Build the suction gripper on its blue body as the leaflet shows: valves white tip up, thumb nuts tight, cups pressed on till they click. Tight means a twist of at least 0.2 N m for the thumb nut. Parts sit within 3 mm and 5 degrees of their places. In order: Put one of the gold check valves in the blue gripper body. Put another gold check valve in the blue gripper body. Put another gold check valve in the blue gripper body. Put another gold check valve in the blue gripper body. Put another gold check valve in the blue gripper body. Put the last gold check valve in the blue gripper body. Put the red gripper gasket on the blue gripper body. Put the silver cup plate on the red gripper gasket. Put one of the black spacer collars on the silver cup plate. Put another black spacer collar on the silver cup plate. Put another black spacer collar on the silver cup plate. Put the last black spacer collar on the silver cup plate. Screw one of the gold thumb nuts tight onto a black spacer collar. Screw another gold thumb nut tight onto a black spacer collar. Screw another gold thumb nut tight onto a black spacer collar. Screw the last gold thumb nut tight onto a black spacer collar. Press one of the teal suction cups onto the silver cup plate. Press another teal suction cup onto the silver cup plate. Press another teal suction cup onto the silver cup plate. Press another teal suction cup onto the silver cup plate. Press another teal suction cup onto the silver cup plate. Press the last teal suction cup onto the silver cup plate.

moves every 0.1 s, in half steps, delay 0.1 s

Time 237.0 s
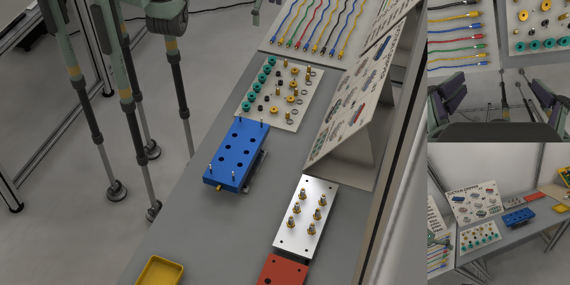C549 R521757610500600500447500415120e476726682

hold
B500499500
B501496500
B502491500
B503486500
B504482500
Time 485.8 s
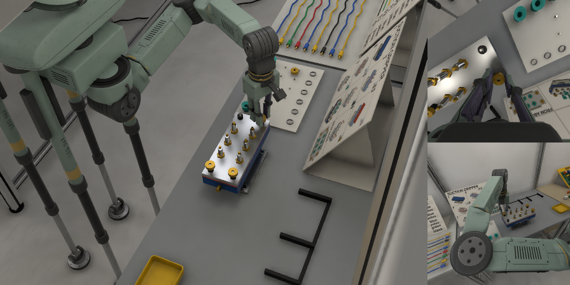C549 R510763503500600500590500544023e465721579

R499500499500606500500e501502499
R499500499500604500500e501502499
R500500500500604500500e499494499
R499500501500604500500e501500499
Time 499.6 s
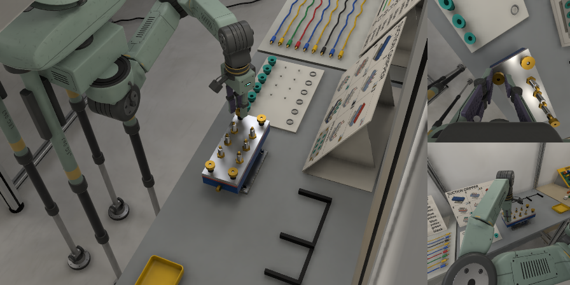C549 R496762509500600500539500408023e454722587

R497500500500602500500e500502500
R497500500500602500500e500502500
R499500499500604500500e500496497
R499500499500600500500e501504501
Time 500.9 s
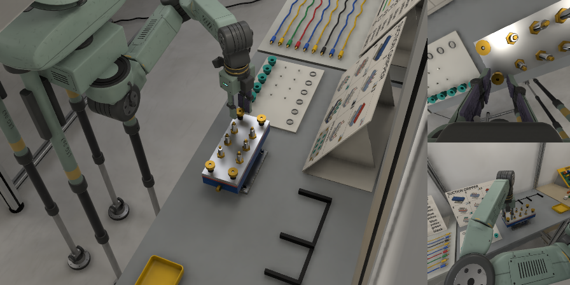C549 R495762509500600500427500431032e456724587

R501500501500416500500e475456499
R501500501500400500500
R500500500500394500500
R500500500500390500500e483474496
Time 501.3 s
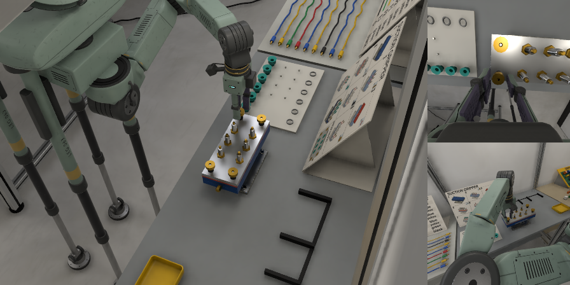C549 R495762510500600500483500401032e450714586

R501500499500390500500e500500500
R503500500500390500500e500502503
R500500500500390500500e499498501
R499500501500392500500e501506501
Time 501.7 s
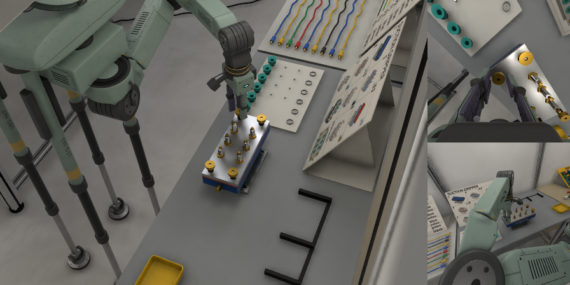C549 R496762509499600500561501421032e450713586

R500500500500392500500e499500501
R503500500500392500500e497498500
R500500500501390499500e501504501
R499500501500392500500e499500501
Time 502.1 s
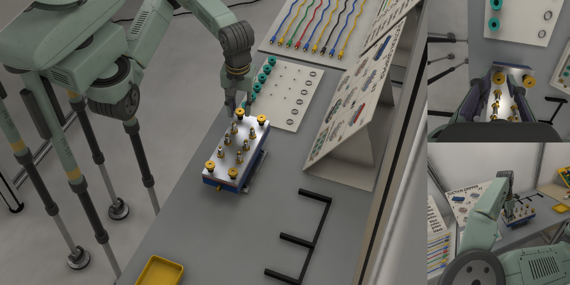C549 R496762510500600500600500491032e450714586

R500500500500392500500e497496500
R500500500500390500500e503506500
R500500500500390500500e500500500
R501500501500390500500e497496500
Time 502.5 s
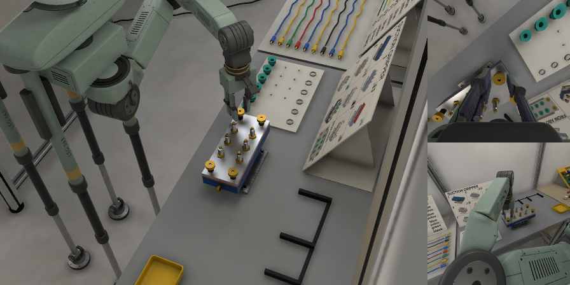C549 R495762509500600500575500566032e450713587

R499500501500392500500e503506500
R499500501500390500500e499500499
R500500500500390500500e499496499
R500500500501390501500e504502499
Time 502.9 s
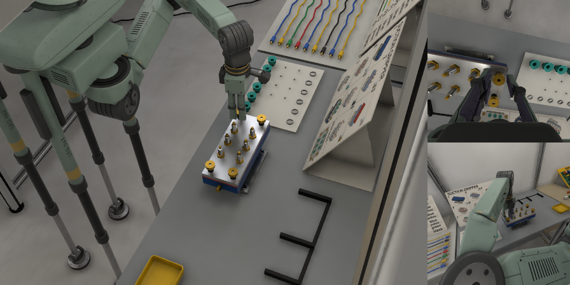C549 R495762510500600500503500600032e449713587

R499500499500392500500e501500499
R500500500500390500500e499496499
R500498500500388500500e503504500
R500500500500388500500e501500499
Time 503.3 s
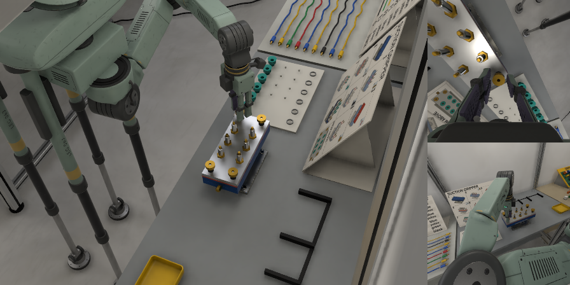C549 R495762510500600500430500571032e449714587

R500502500500392500500e499498499
R499500499500394500500e504504499
R499500499500412500500e501502499
R500500500500438500500
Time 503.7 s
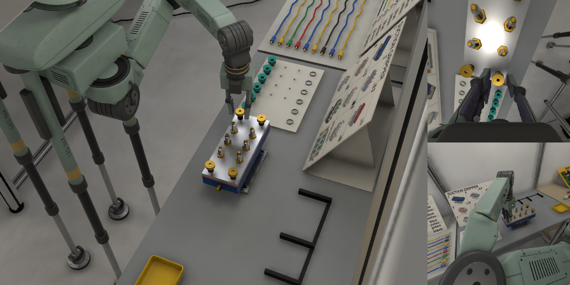C549 R495762509500600500400500500032e449714587

R500500500500468500500
R500500500500488500500
R500500500
R500500500500500500477
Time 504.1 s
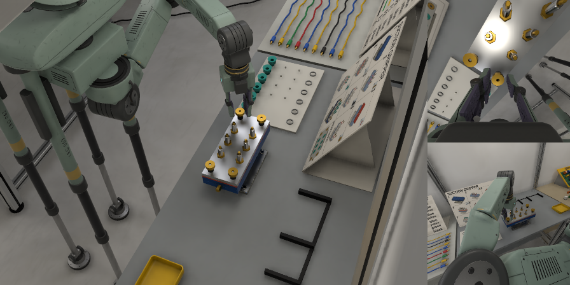C549 R495762509500600500402500478032e448711586

hold
hold
hold
hold
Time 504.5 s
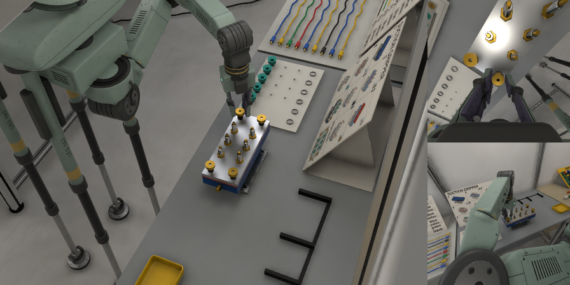C549 R495762510500600500402500478024e448711586

hold
hold
hold
hold
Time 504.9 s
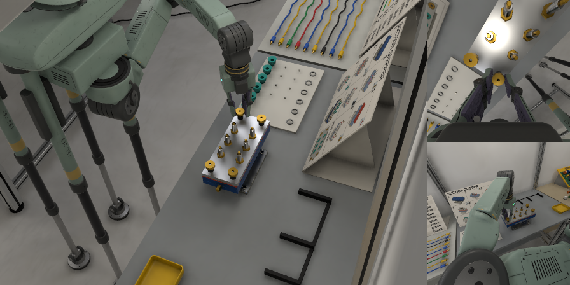C549 R495762510500600500402500478023e448711586

hold
R499500499500526503500
R499500499500554503500
R499500499500580500500
R499500499499596501500
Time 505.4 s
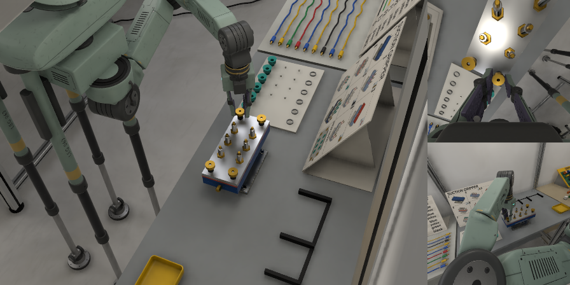C549 R495762510500600500400500505023e451716587

R500500500499604501500e518534505
R500500500499606501500e510518502
R500500500500604500500e503506500
R499500499500604500500e499500501
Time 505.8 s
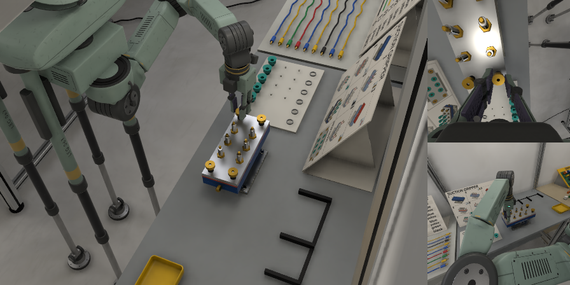C549 R495762510500600500431500572023e454721587

R499500499499606501500e503504500
R499500499499604501500e500498500
R499500499500602500500e500500500
R499500499500604500500e500502500
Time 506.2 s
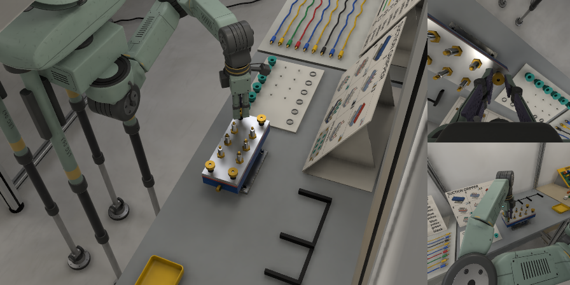C549 R495762510500600500502500600023e454721587

R499500499499606501500e500500500
R499500499499602501500e503504500
R500500497500602500500e501500499
R500500497500604500500e501500499
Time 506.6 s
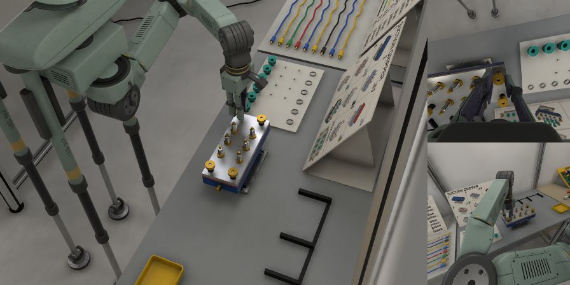C549 R496762510500600500571500570023e454721587

R499500499499606501500e501502499
R499500499499606501500e500500500
R497500497499606501500e503504500
R497500497500606500500e500498500
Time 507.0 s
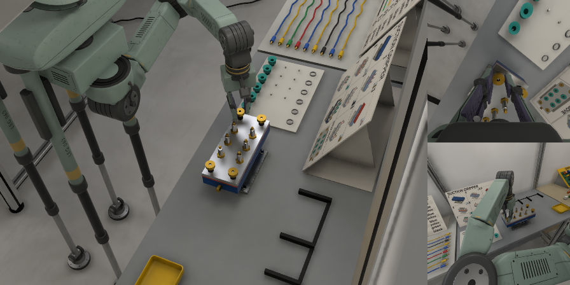C549 R496762510500600500600500499023e454721587

R497500497500606500500e503504500
R497500497499604501500e501502499
R497500497499602501500e499496499
R497500497500602500500e503504500
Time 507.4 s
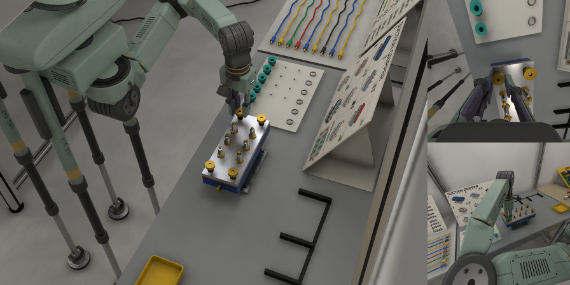C549 R496762510500600500570500429023e454721587

R497500497500606500500e500498500
R499500499500606500500e501500499
R497500500500606500500e500502500
R497500500501604501500e499498501
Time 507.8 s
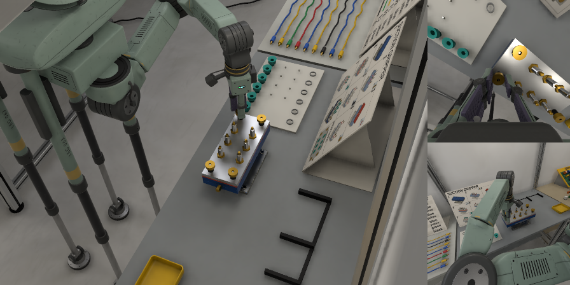C549 R496762509500600500500500400023e454722587

R497500500501604501500e503502500
R497500500500600500500
R497500500500584500500e520534498
R499500499500560500514
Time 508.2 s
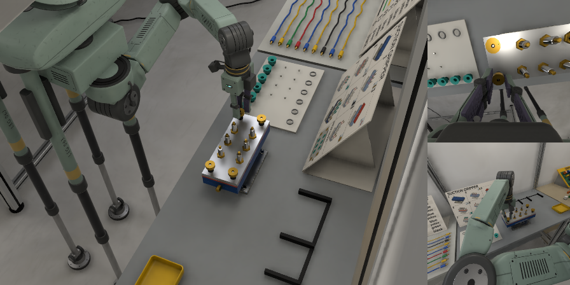C549 R495762509500600500432500427023e457726587

R499500499500532500509
hold
R500500500
R500500500500500500500
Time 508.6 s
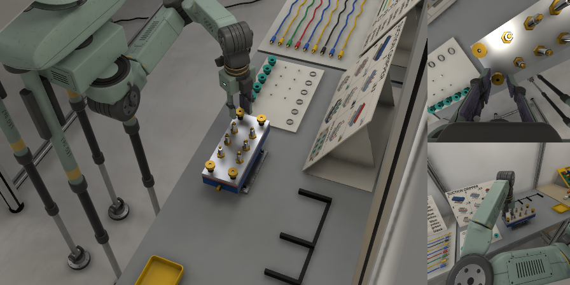C549 R495762509500600500418500442032e458728587

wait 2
R500500500500474500500
R500500500500444500500
R500500500501418501500e476454500
R500500500500400500500
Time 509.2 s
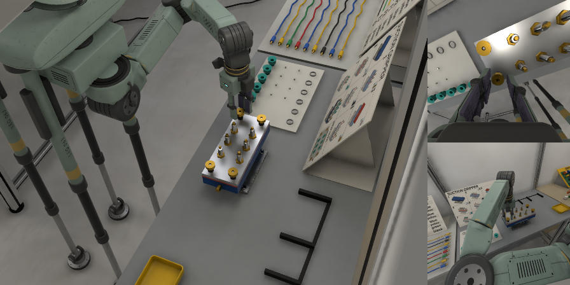C549 R495762509500600500437500422032e455722587

R501498501500392500500
R500498500499392501500
R500500500500392500500e483472496
R500500500500392500500e499500501
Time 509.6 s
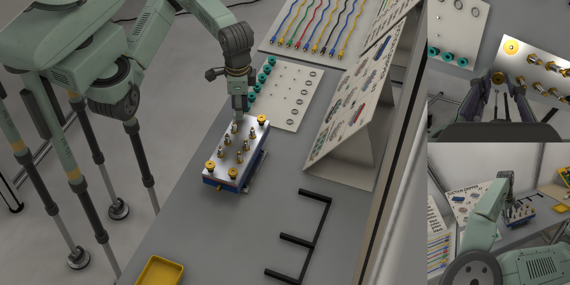C549 R495762509499600500513500401032e450713586

R501500501500392500500e499502501
R503500500500390500500e497496500
R500500500501390499500e501504501
R500500500500392500500e499500501
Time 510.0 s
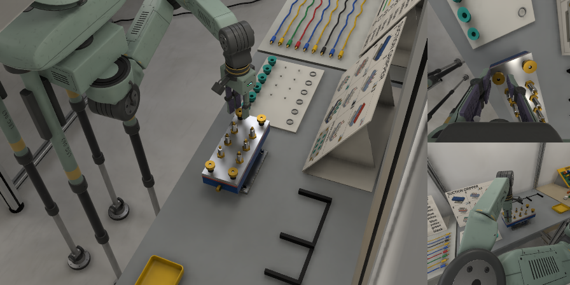C549 R496762509499600500581500441032e450713586

R500500500500390500500e499500501
R501500501500390500500e504508502
R500500500500392500500e499500501
R500500500500390500500e497496500
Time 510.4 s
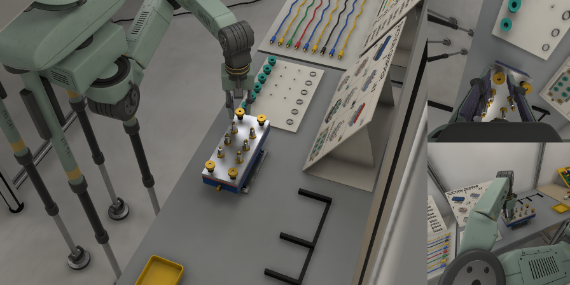C549 R496762509500600500598500519032e450713586

R499500501501390499500e501506501
R499500501500390500500e499502501
R500500500500392500500e497496500
R500500500500392500500e503504500
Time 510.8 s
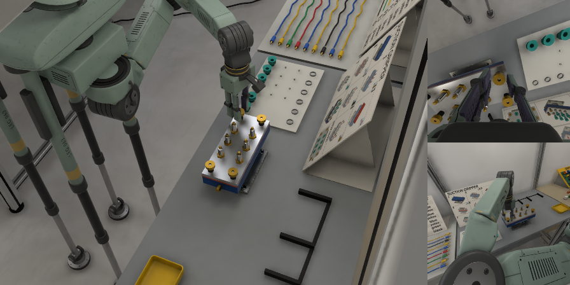C549 R495762510500600500553500584032e449713587

R500500500500392500500e500500500
R500500500500394500500e499496499
R499500501501390501500e503504500
R500500500500388500500e500500500
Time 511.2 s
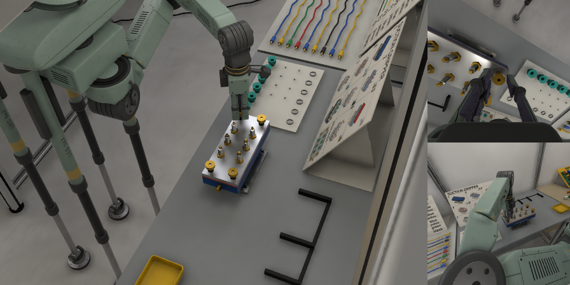C549 R495762510500600500476500597032e450714587

R500500500500390500500e497496500
R499500499500392500500e503504500
R500500500500390500500e500500500
R500500500500392500500e499496499
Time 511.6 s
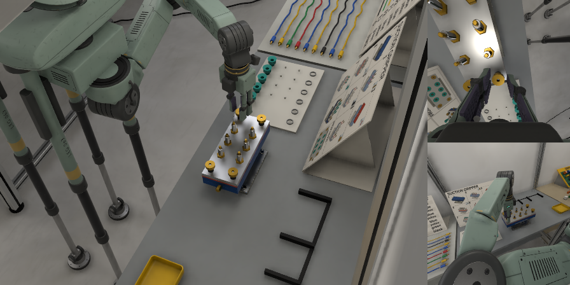C549 R495762509500600500413500549032e449713587

R500500500500412500500e499496499
R500500500500438500500e499498499
R500500500500466500500
hold
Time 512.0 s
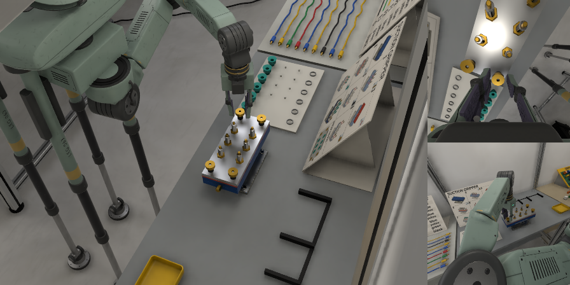C549 R495762510500600500400500493032e449712586

hold
R500500500500500500477
hold
hold
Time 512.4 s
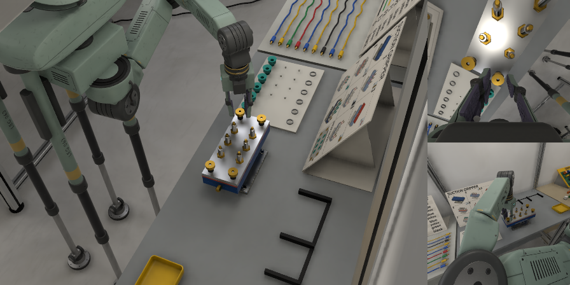C549 R495762510500600500400500490029e449712586

hold
hold
hold
hold
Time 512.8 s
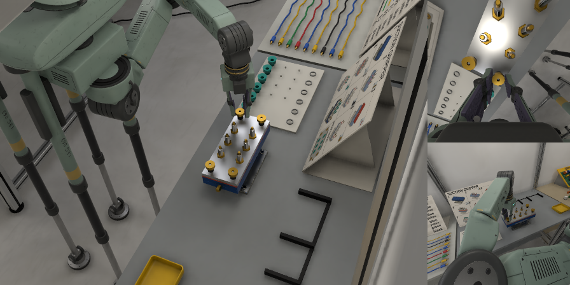C549 R495762510500600500400500491023e449712586

hold
R499500499499528501500
R499500499500556500500
R500500500500584500500
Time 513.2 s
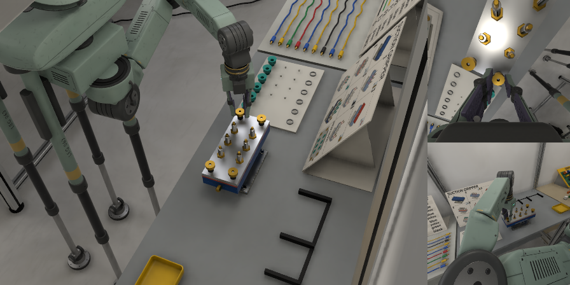C549 R495762510500600500400500504023e450715587

R500500500499600501500
R500500500499606501500e518528499
R500500500500610500500e504504499
R499500499500610500500e504504499
